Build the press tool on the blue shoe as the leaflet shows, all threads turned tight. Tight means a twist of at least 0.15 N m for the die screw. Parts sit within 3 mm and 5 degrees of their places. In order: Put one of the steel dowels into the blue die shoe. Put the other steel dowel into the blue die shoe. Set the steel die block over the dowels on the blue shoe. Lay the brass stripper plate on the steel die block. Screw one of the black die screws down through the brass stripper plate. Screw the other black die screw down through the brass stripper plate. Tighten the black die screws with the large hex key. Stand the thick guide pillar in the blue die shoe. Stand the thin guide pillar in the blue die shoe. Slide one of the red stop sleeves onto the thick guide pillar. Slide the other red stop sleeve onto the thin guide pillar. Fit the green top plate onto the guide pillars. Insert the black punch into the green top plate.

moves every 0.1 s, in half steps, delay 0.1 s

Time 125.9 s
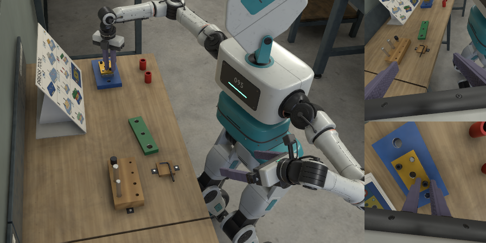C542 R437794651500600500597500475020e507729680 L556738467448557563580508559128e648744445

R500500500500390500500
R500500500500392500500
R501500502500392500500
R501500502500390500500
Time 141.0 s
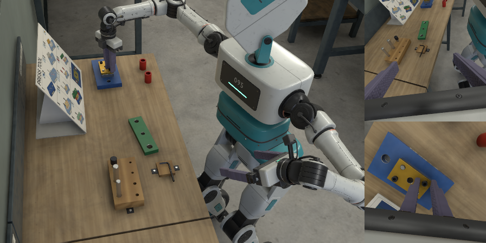C542 R437794651500600500571500429025e507727680 L556738467448557563580508559128e648744445

R513480472503460501500
R518484463503446503500
R523492454502434504500
R526496451500428504500e510496507
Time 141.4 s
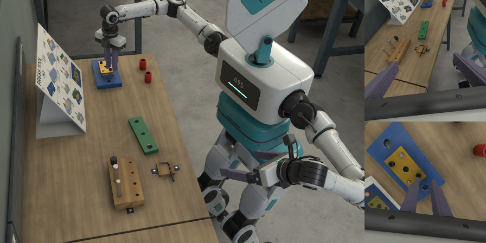C542 R440789645498600502588502453025e507727680 L556738467448557563580508559128e648743445

R527500448500426504500
R526500446500426504500
R527500448500426504500
R526500446498426505500
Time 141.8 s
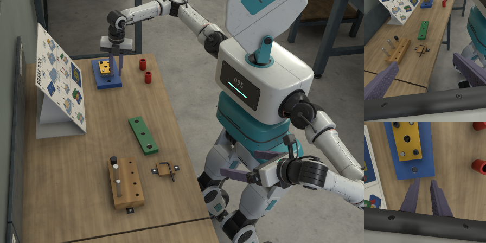C542 R446789634494600500600506507025e509726681 L556738467448557563580508559128e648743445

R526500446495426504500
R528500445495426504497
R528500445497426503497
R528500445495426503500
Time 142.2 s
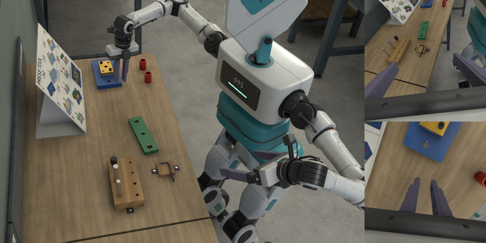C542 R452789622491599494580510559025e509726681 L556738467448557563580508559128e648743445

R528500445495426503500
R530500446495426503500
R530500446494426501500
R530498446494426501500
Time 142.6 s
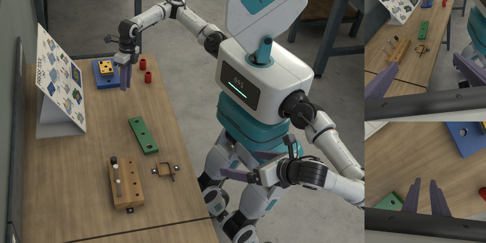C542 R458789610495599487535514593022e506729679 L556738467448557563580508559128e648743445

R530500446494426501500
R530500446496426500500
R531500448495426498500
R531500448495426498500
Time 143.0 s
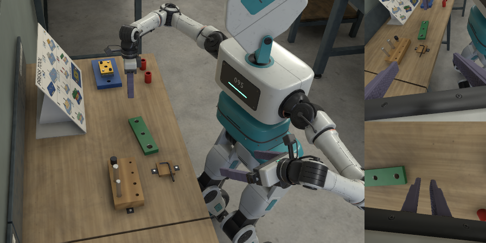C542 R465789598503598482480518596022e499737674 L556738467448557563580508559128e648743445

R532500450495426498500e459540450
R531500453496428495500e460536446
R528500456496436495500
R524500462497446497500e470516454
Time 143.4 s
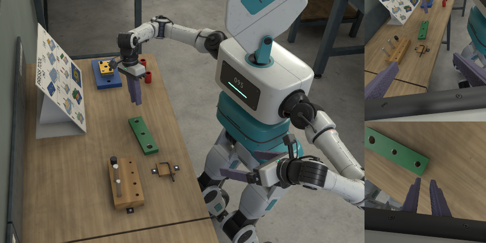C542 R472789587515597484432522570022e490746664 L556738467448557563580508559128e648743445

R517500475499460498500e479502468
R511500486499474498500e486494480
R506500493499488498500e494496492
Re499498498
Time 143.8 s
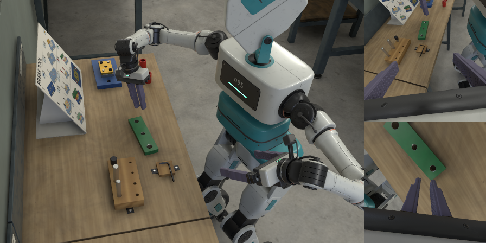C542 R476789581522597489414524545022e485748656 L556738467448557563580508559128e649743445

hold
hold
R504500494500492500500
R509500487500480500500e489494485
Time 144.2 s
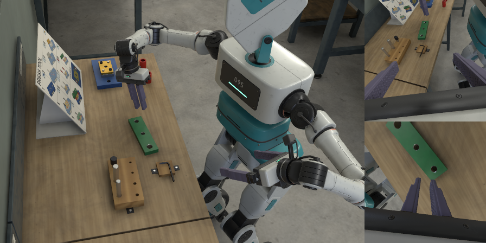C542 R476789581522597489414525544022e485748655 L556738467448557563580508559128e649743445

R516502477499464498500e481486473
R521500468498450496500e475488454
R525500460499438494500e469478442
R528502456499428494500e467464434
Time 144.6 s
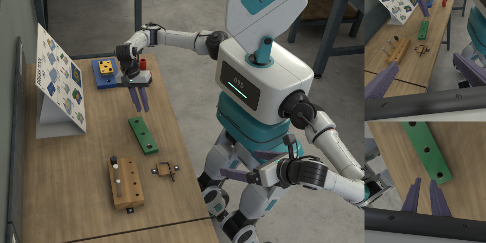C542 R479789576526597495406526520022e481746649 L556738467448557563580508559128e649743445

R527502454500426496500e470458430
R527502454500426496497e474450424
R527502454500424496500e478444415
R527500454502424495500e486438412 Le497504499
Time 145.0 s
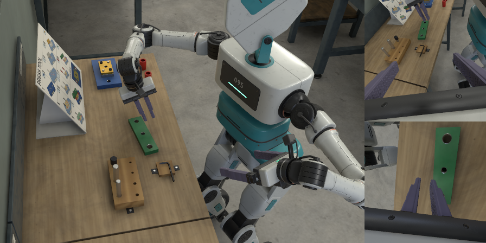C542 R486789567528595511410530468022e475737633 L556738467448557563580508559128e649743445

R525502453502424495500e494444406
R523502454503424497500e502452404
R523500454504426498500e510452407
R522502452504426498500e517456408
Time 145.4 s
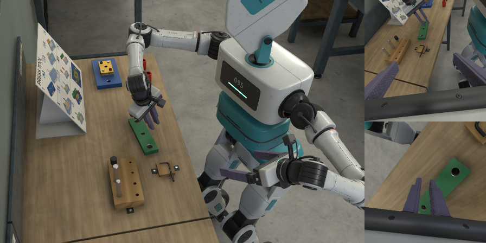C542 R491789556520594528444535425019e473725613 L556738467448557563580508559128e648743445

R521502451504424498500e522464410
R519502451505424497500e530462413
R519502450504424500500e534470420
R519502447504424500500e534482427
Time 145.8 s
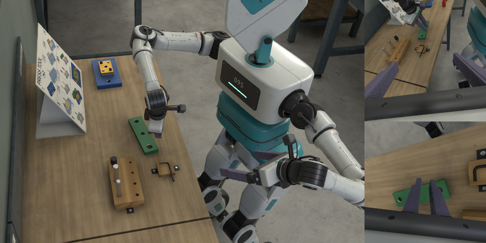C542 R496790546502592539494539408019e478716592 L556738467448557563580508559128e649743445

R519502447504424500500e540474433
R519500445503426503500e540474439
R520500444503426503500e536488448
R520502444503424503497e533494456
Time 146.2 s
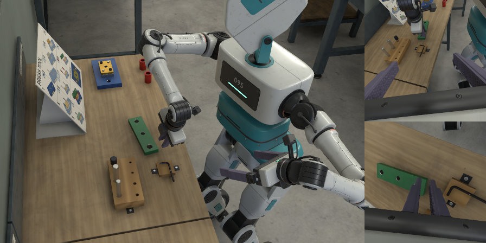C542 R500790534479591537545542421019e487711577 L556738467448557563580508559128e649743445

R520502442503424503500
R521502440502424504500
R522502439502424504500
R524502438500424504500
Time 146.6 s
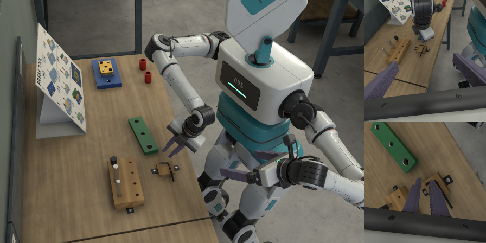C542 R505790521459589521579546460019e494710568 L556738467448557563580508559128e648743445

R523504441500430504500
R522510448500438504500
R518516458500450504500
R513518472499464503500
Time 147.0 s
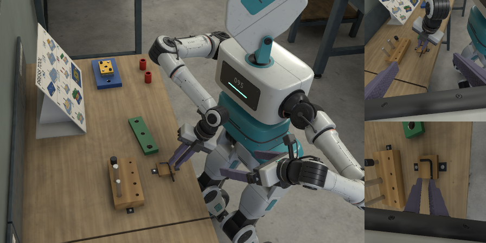C542 R510792508451587497587549505016e497709565 L556738467448557563580508559128e648744445

R506518484498482501500
R502516495500494500500
hold
R500502500
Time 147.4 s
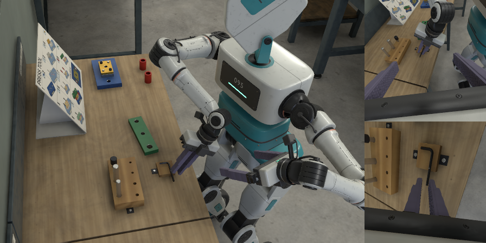C542 R512795504451586489584550520016e497711564 L556738467448557563580508559128e648744445

hold
hold
R496508500
R494516501
R491522500
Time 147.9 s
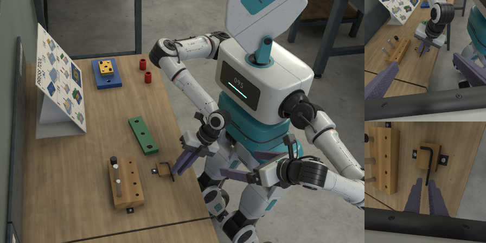C542 R511796504451586489584550520016e497711564 L556738467448557563580508559128e648744445

R488524499
R488522499
R490518498
R493512499
